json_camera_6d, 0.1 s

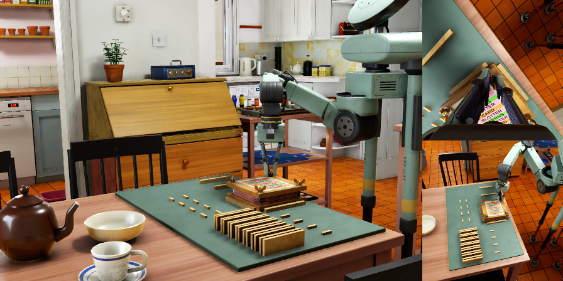R 190 92 1626, 1 99 17, 99 1 -15, 11. Base. Camera 1199, -2 -99 -16
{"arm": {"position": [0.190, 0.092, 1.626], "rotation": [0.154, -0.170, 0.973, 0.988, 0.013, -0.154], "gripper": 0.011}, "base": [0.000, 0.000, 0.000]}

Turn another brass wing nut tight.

{"arm": {"position": [0.189, 0.092, 1.625], "rotation": [0.265, -0.160, 0.951, 0.964, 0.035, -0.262], "gripper": 0.000}, "base": [0.000, 0.000, 0.000]}
